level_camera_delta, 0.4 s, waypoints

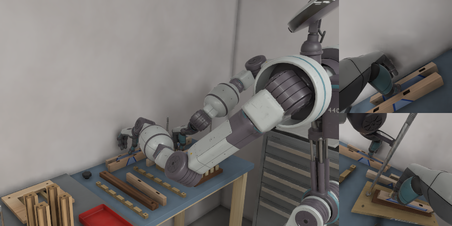R 67 798 1691, -8 99 10, -54 -13 83, 0, tips 20 47 152, 25 67 155, 9 56 79. L -207 828 1745, -18 97 18, 68 26 -69, 30, tips 21 -33 153, 30 -84 154, 6 -83 154. Base. Camera 894, 1 33 94, 100 -3 0

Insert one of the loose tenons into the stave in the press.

R499506498500503500500t511538482i508460478m500500500 L499500500500500500501t499501500i500500500m500500500 B500500500
